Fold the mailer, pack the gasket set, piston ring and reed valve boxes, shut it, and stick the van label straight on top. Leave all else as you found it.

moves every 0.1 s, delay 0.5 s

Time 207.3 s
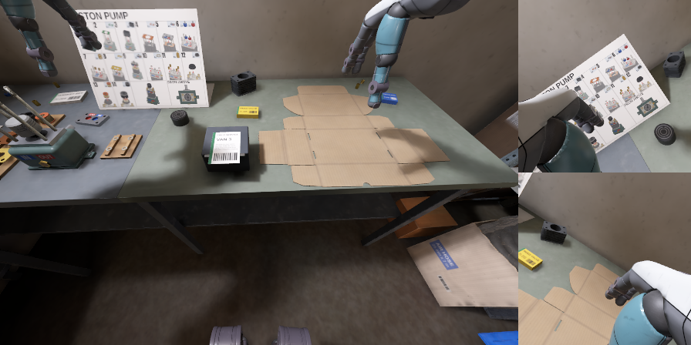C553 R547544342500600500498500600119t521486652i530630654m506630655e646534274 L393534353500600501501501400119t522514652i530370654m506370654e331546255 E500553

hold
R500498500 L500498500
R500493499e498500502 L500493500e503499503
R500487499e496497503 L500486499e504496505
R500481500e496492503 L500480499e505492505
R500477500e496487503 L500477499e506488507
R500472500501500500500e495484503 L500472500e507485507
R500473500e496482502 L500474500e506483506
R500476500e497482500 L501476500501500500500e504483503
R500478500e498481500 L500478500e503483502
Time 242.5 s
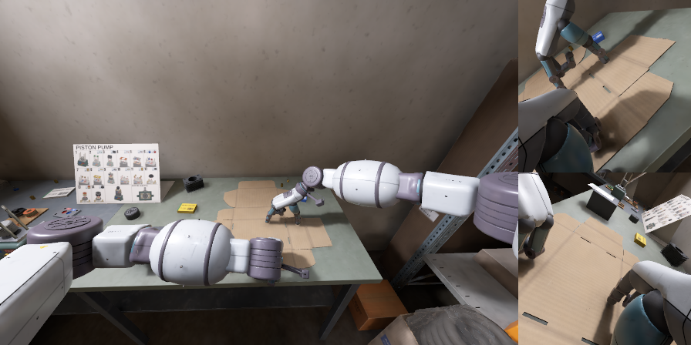C533 R517651381499600500400499507079t522489651i522622655m509554593e616559306 L506657331499600495483495402008t524475633i530448580m508446593e386590307 E500533

L499499508
R502510500i501491502 L499497507
L500495506e500494502
L500494503e500493503
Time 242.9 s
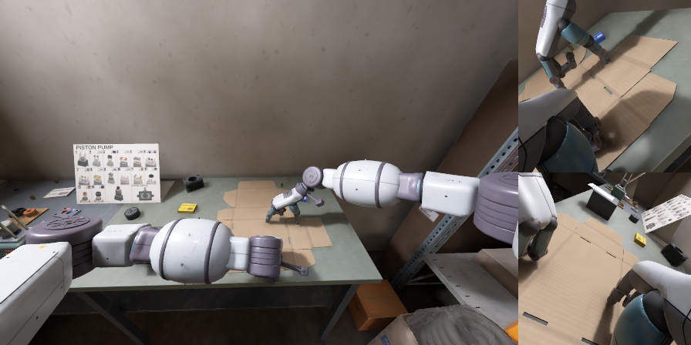C533 R517651381499600500400499507079t523489651i522622655m509554593e616559306 L506657334499600495483495402008t525475632i530448580m508446593e386589307 E500533

Rt499503500 L500495497
L500500492t499497499
L501506493
L501511497
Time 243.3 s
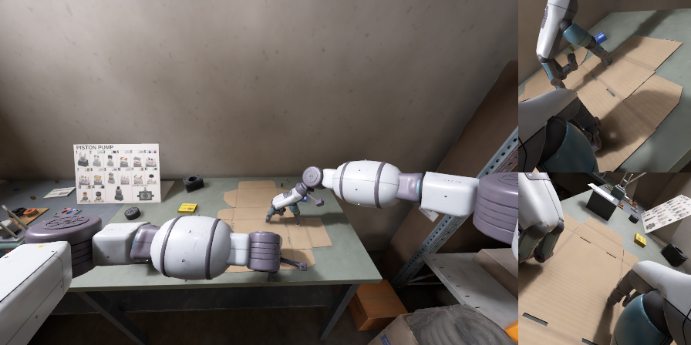C533 R517651381498600500400498507078t522489652i522621655m509554593e616559306 L505656335499600494483494402010t526477634i530448580m508446593e386589308 E500533

Ri502492502 L500508503
L500504506
L499503510
Ri502493501 L499502511
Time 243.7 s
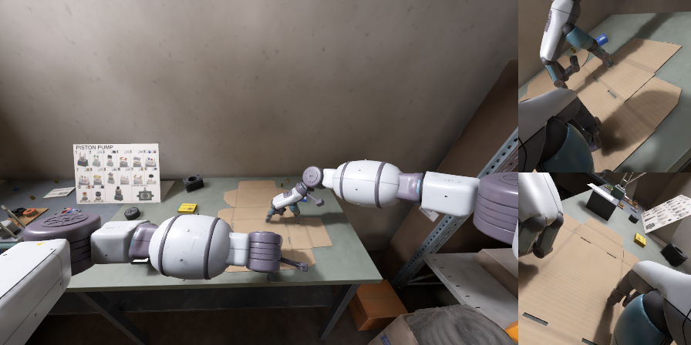C533 R517651381498600500400498507078t522489651i522621655m509554593e616559306 L505655333499600495483495402008t524475633i530448580m508446593e386589307 E500533

L499499509
R501510499 L500497506e501494502
L500493505
L500489505
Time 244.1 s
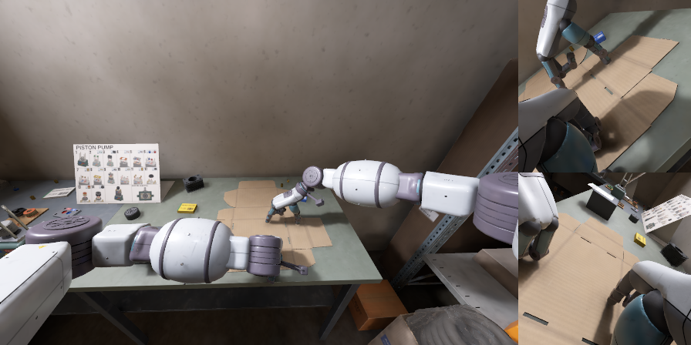C533 R517651381499600500400499507078t522489651i522621655m509554593e616559306 L506657334499600495483495402008t524475633i530448580m508446593e386589307 E500533

Ri502492502 L499485506
Ri502491502 L500481509
L500479512
L500479514e500485507
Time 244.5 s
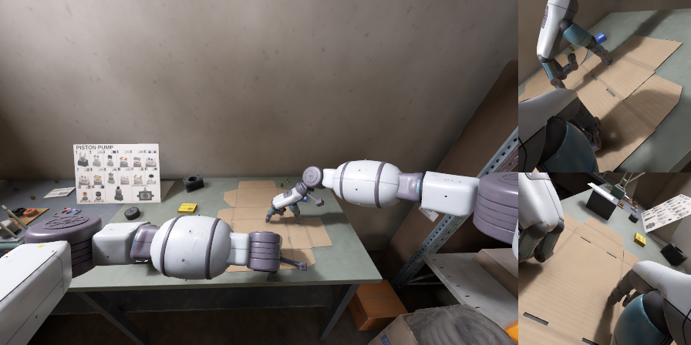C533 R517651381499600500400499507079t522489651i522622654m509554593e616559306 L505656336499600495483494402010t525477634i530448580m508446593e386588308 E500533

Ri501491502 L499480518e500484507
L499482522e500485506
L499487526e501489504
L499493527e502492503
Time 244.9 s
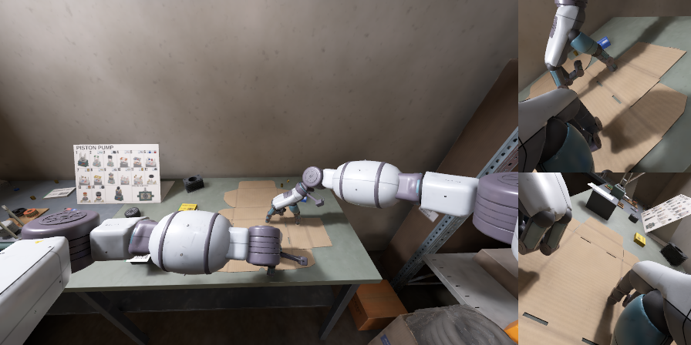C533 R517652381499600500400499507079t522489651i522622655m509554593e616559306 L505650338499600495483495402008t524475633i530448580m508446593e385585309 E500533

L500499528e503495503
L495504524
Ri502491502 L478509516
L461510509
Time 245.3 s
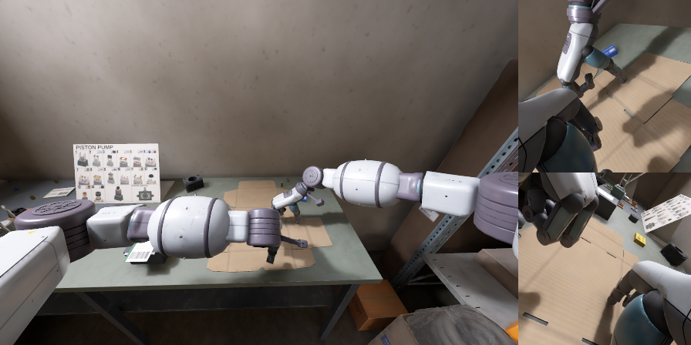C533 R517651381499600500400499507078t522489651i522621655m509554593e616559306 L505641344499600495483495402007t524475633i530448580m508446593e385579311 E500533

L452508508e461495477
Rt498503500 L455505512e465491479
L463506519e474493483
L473507515e482496487
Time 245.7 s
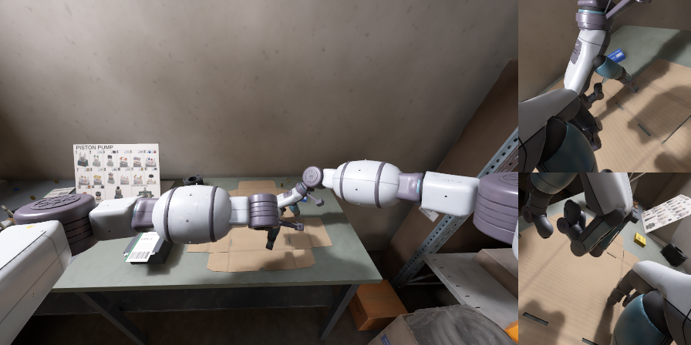C533 R517651381499600500400499507078t522489651i522621655m509554593e616559306 L503641354499600495483494402007t524475633i530448580m508446593e384578311 E500533

L482500492e483497487
L485493468e479497483
L480496460503501500500e472499476
L470504467506501499500e465500467
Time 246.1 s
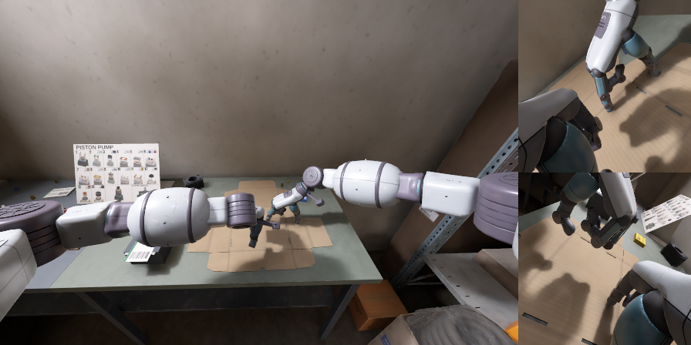C533 R518651381498600500400498507078t522489651i522621655m509554593e617559306 L486644358499600495483495402007t524475633i530448580m508446593e370575302 E500533

L458509478508502498500e458500456
L452507489509504498500e455495449
L452506497509506498500e458491449
L461504505508509498500e466488457
